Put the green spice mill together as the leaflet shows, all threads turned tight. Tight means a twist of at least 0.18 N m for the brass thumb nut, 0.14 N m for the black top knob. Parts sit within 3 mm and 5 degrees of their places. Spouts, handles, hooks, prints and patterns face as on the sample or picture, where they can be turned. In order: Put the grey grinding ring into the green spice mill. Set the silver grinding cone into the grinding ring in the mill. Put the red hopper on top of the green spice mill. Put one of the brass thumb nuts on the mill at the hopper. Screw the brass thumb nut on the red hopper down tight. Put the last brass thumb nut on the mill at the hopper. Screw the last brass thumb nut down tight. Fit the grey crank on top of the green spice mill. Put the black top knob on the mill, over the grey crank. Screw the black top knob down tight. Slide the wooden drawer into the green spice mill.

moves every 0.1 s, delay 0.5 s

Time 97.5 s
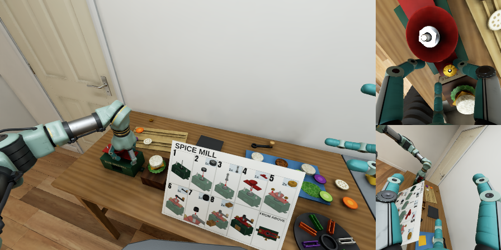C539 R577552306414507551550490586142t500418647i571541647m429541647e622612249 L433638363490599503528499596064t500542647i534481647m467480646e392573308

L501499490
L500499490t500492499
L498499490t500492499
L496499490t500491499
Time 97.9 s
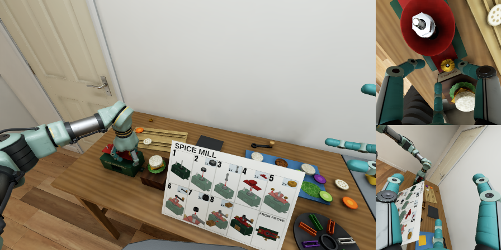C539 R577552306414507551550490586142t500418647i571541647m429541647e622612249 L436638361490599503528499596064t500542647i534481647m467480646e392573308

L494500491
L492500492
L491500494
L490500495t500499499
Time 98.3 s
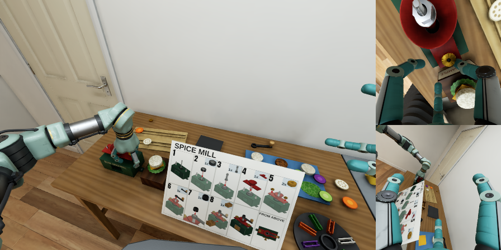C539 R577552306414507551550490586142t500418647i571541647m429541647e621612249 L437638359490599504529499596063t500540647i534481647m467480646e391573307

L490499496t500501500
L490499497t500503500
L490499499t500505501
L490500500t500506501
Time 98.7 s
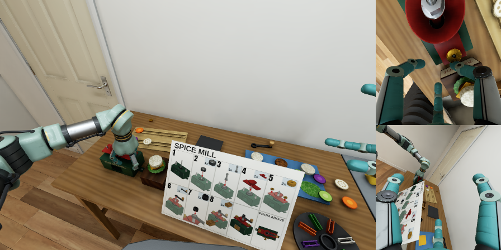C539 R577552306414507551550490586142t500418647i571541647m429541647e621612249 L436638356490599503529499596058t500534646i534481647m467480646e389573307

L490500501t500507501
L490500503t500508502
L490500505t500508502
L491500506t500509502
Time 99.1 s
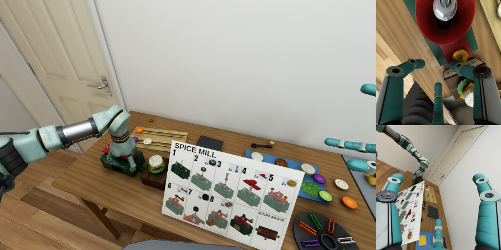C539 R577552306414507551550490586142t500418647i571541647m429541647e622612249 L433638355490599503529500596058t500533645i534481647m467480646e388573305

L493500507t500511502
L495499508t500512502
L496499509t500513502
L499499509t500514502
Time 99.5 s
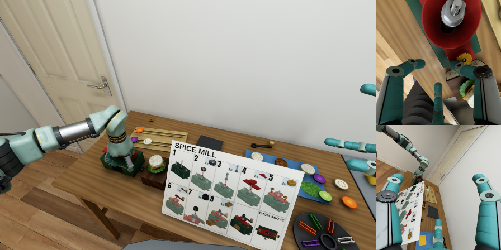C539 R577552307414507551550490586142t500418647i571541647m429541647e622612250 L431638356490599503529500596058t500533645i534481647m467480646e386573305

L501500509t500515502
L504499508t500514502
L505499507
L506499506e509505506
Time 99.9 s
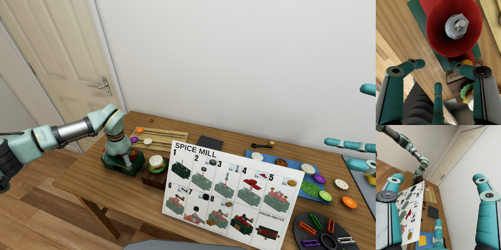C539 R577552307414507551550490586142t500418647i571541647m429541647e622612250 L429638358490599503528500596059t500534646i534481647m467480646e387573305

L506499505t500502500
L505499503t500498500
L504499503t500496499
L505499502t500495499
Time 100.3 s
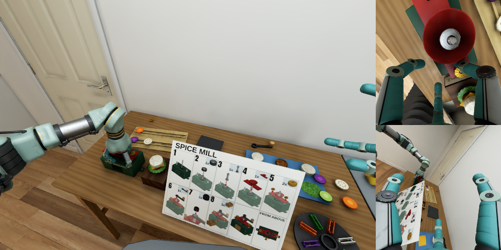C539 R577552307414507551550490586142t500418647i571541647m429541647e622612249 L429638360490599504527499596067t500546648i534481647m467480646e388573305

L506499501t500494499
L507499500t500494499
L507499499t500494500
L507499497
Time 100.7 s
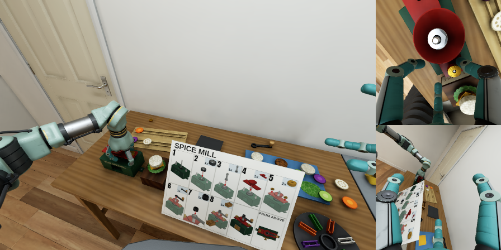C539 R577552306414507551550490586142t500418647i571541647m429541647e622612249 L431638362490599503528499596067t500547648i534481647m467480646e390574307

L507499495t500495500
L507499493t500495499
L506499492t500494499
L505499491
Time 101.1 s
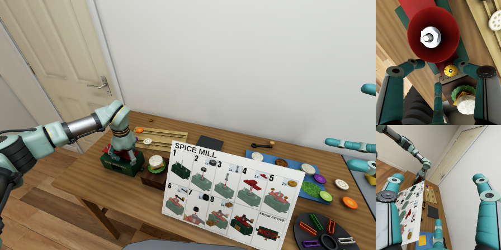C539 R577552306414507551550490586142t500418647i571541647m429541647e622611249 L433638363490599504528499596064t500542647i534481647m467480646e392574308

L503499490t500493499
L502499490
L500499490t500492498
L498499490
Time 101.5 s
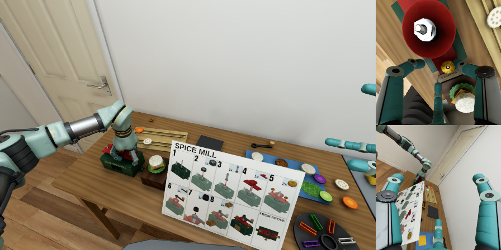C539 R577552306414507551550490586142t500418647i571541647m429541647e622611249 L435638362490599504528499596064t500542647i534481647m467480646e392574308

L496500490t500492498
L494500490
L492500490
L491500491t500491498
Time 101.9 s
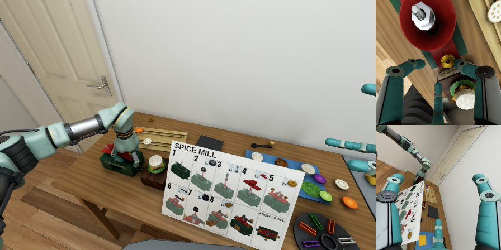C539 R577552306414507551550490586142t500418647i571541647m429541647e622611249 L437638360490599504529499596063t500541647i534481647m467480646e392574308

L490499494t500494499
L490499496t500498500
L489499497
L488499498t500501501
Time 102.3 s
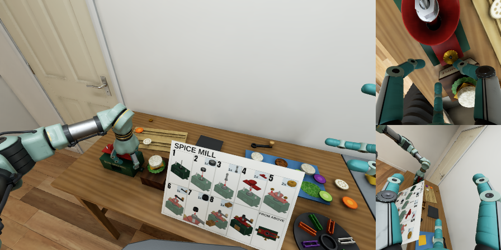C539 R577552306414507551550490586142t500418647i571541647m429541647e621611249 L436638357490599504529499596061t500538646i534481647m467480646e390574306

L486500499t500502501
L485500501t500502501
L488500502t500505501
L490499504t500506501
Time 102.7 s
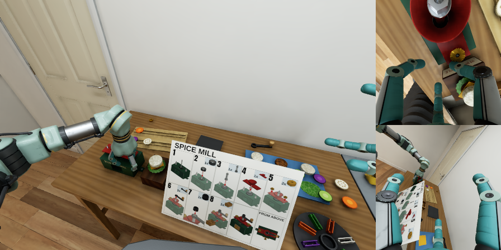C539 R577552306414507551550490586142t500418647i571541647m429541647e621612249 L435638356491600504530499595058t500534645i534481647m467480646e389574306

L492499505t500508501
L494499506t500509501
L495499507t500510501
L496499508t500511502
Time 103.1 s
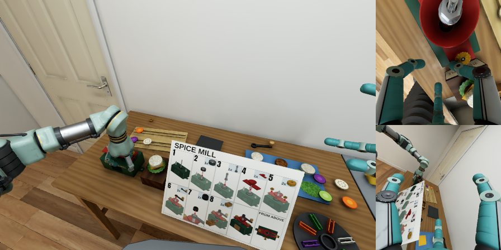C539 R577552306414507551550490586142t500418647i571541647m429541647e622612250 L432638355491599503529500596057t500532646i534481647m467480646e387574304

L497499509t500513502
L499499510t500515502
L499499511t500517502
L501499512t500519503
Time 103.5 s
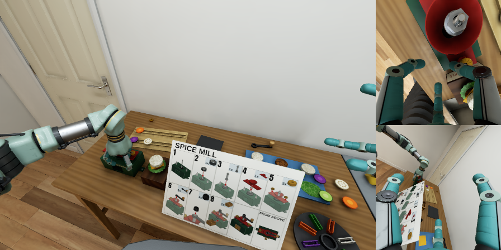C539 R577552307414507551550490586142t500418647i571541647m429541647e622612250 L430638357490599503528500596058t500533645i534481647m467480646e387574304

L503500512t500521503
L506500511t500522503
Lt500518502
L506500505t500520502
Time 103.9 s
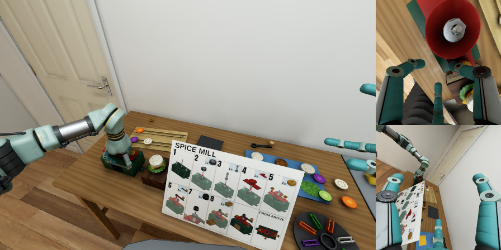C539 R577552307414507551550490586142t500418647i571541647m429541647e622612250 L429638359490600503528500596056t500531644i534481647m467480646e387574306

hold
Lt500521502
L501500500500501500500t500522502
hold
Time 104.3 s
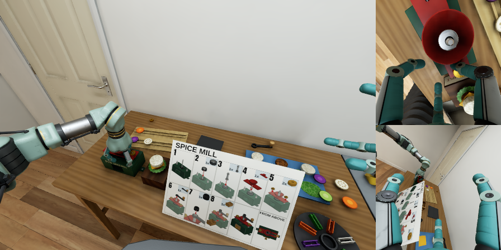C539 R577552307414507551550490586142t500418647i571541647m429541647e622612250 L429638361490599503527500596059t500535645i534481647m467480646e389573307

L502500500t500523502
Lt500511501
Lt500492500
Lt500485499
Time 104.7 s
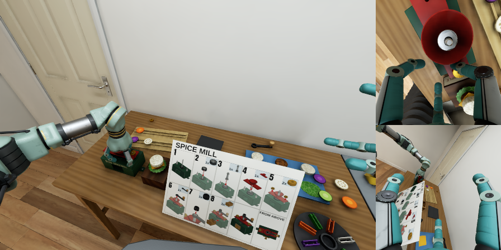C539 R577552307414507551550490586142t500418647i571541647m429541647e622612250 L429638362490599503527499596059t500535645i534481647m467480646e389573307

L498498497t500483498
L500498500500493499500t500501499i495503500m504503500
L503497506500475497500t500502499
L507496513501457495500t500503499i495503499
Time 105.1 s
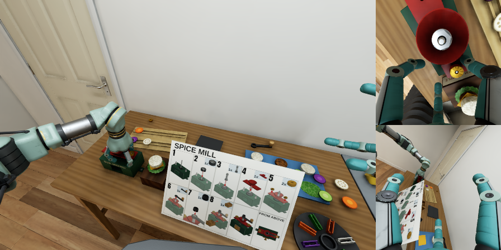C539 R577552306414507551550491586142t500418647i571541647m429541647e622611249 L429638360490599503528499596073t500555648i534481647m467480646e388573305

L514495518502446494500i496502499m504502500
L516496516502450495500t500493499i492504497m507504498
L512498509501467497500t500497500i499501500m501500500
L505498503t500490500m501500501
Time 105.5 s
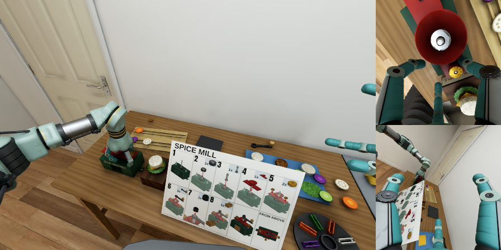C539 R577552306414507551550490586142t500418647i571541647m429541647e622611249 L430638361491600503519499598067t500553647i530482647m469482646e389574306

Lt500488500
Lt500488500
Lt500488500
Lt500496500i494503499m506504498
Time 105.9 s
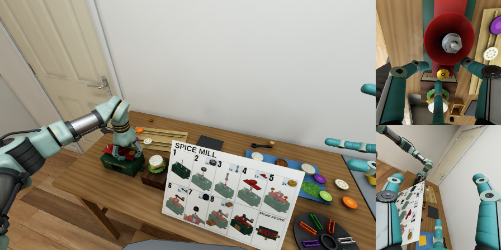C539 R577552306414507551550490586142t500418647i571541647m429541647e622612249 L435637367496600501463498593057t500551646i524486645m474485645e395577309

Lt500484495i479512491m521513490
Lt500495500i501499500m499500500
hold
Lm488493504
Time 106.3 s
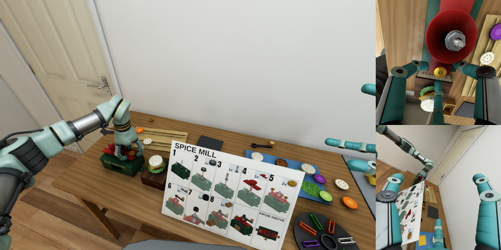C539 R577552306414507551550490586142t500418647i571541647m429541647e622612249 L435637367496600501460498592051t500538646i527485646m473484647e395577310

Lm494496502
Li502499501m498499500
hold
Lt500498500i499501500m503502500
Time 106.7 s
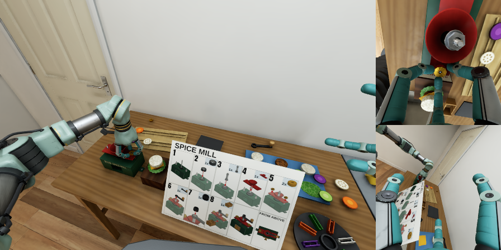C539 R577552306414507551550490586142t500418647i571541647m429541647e622612249 L435637367496600501460498592037t500530646i521488645m478488645e395577309

L500500500501499499500t500495500i496502500m504502500
L501501501501497499500i496503500m504502500
L501502501501495499500t500495500i496502500m505503500
L501501501500493500500t500495500i496502500
L500500500500493500500t500495500i496502500m504502500
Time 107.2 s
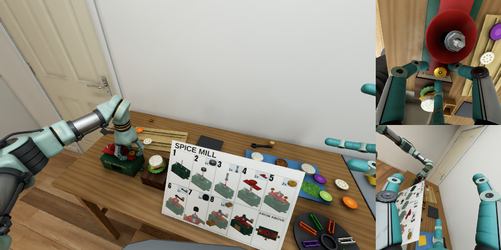C539 R577552306414507551550490586142t500418647i571541647m429541647e622612249 L435637367496600501460498592046t500530646i527484647m473485646e395577309

L500499499500493500500t500495500i496502500m504503500
Lt500495500i496503500m504503500
Lt500495500i496503500m504503500
Lt500501500i496503500m505502500
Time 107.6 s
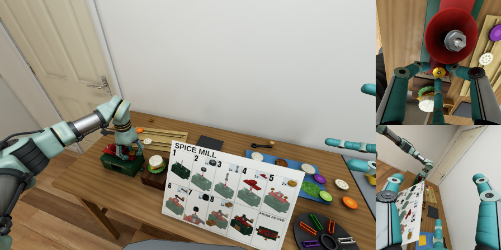C539 R577552306414507551550490586142t500418647i571541647m429541647e622612249 L435638368497600502456497590034t500524646i522487647m479488647e396578310

Li498501500m505502500
Lt500489495i488507494m512507494
Lt500476488i475514483m525514483
L499499499500503500500t500472484i470517477m530517476
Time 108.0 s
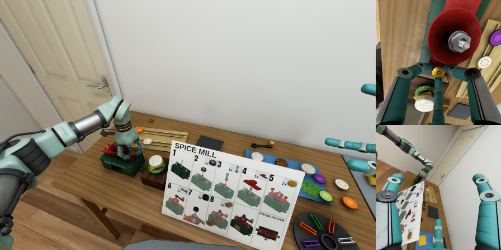C539 R577552306414507551550490586142t500418647i571541647m429541647e622612249 L435638368497600501450497587024t500520647i518490647m483491647e396578310

L499498499500508500500t500476487i475515482m525515481
L499498499500512500500i476516482m525516481
L499497499500514500500t500476487i476517482m525517480
L499498499500515500500i475518482m526517480
L499498499500515500500t500475486i475518481m527518479
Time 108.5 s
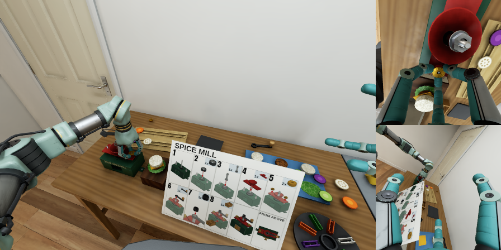C539 R577552306414507551550490586142t500418647i571541647m429541647e622611249 L435638368497600501451497587019t500518646i515490646m486491646e396578309

L499498499500514500500i474519480m528518478
L499497499500514500500t500472483i471521476m531520474
L499497499500514500500t500469481i469522472m533521470
L499498499499514500500
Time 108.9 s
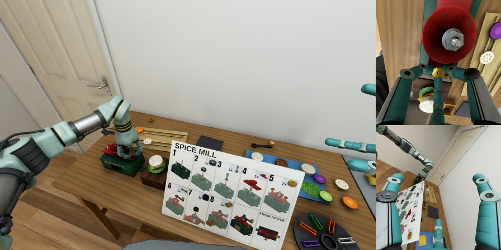C539 R577552306414507551550490586142t500418647i571541647m429541647e622611249 L435638368497600501465498594019t500518646i514490646m486492646e396578310

L500498499499514500500i469523473
L500497499500514501500
L500497499500515501500
L500497499500515500500
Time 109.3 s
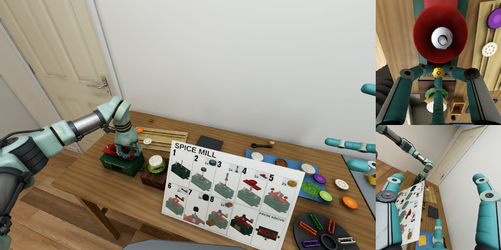C539 R577552306414507551550490586142t500418647i571541647m429541647e622611249 L435638368497600502481498598019t500518646i514490645m486492646e395576310

L500497499499515500500
L500497499500514500500
L500497499500510500500t500470481i470524473
L500497499500506500500
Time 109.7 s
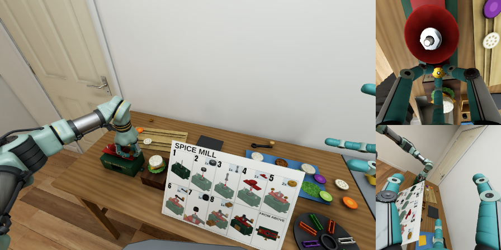C539 R577552306414507551550490586142t500418647i571541647m429541647e622611249 L435638368497600502498498600018t500518646i514490645m486492646e395575310

hold
hold
Li471525473
Lt500474485i474522478m530518476
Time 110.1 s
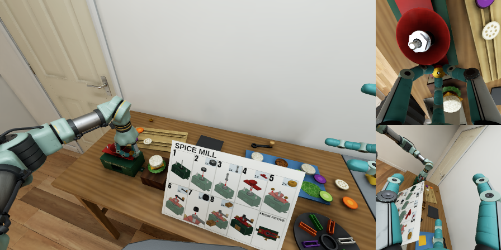C539 R577552306414507551550490586142t500418647i571541647m429541647e622611249 L435638368497600502514499599018t500518646i514490645m485492646e395574310

L500497499500499500500t500488495i488510493m514509492
L500498499500498500500t500501500i500499500m499500500
L500498499500494500500t500502500i501499500m499499500
L500498499500489500500t500503500i502499500m498499500
L500499498501477500500t500504499i503499499m498499499
L499499498501466500500t500504500i504499500m495498500e504511500
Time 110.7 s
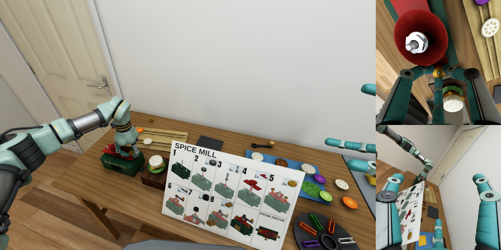C539 R577552306414507551550490586142t500418647i571541647m429541647e622611249 L435638368497600501516499599019t500518646i514490645m485492646e395574310

L499499498501457499500i505499500m495497500
L499499499501455499500i503500501
L499499499501466499500m499499500
L499499499501481500500i501500500
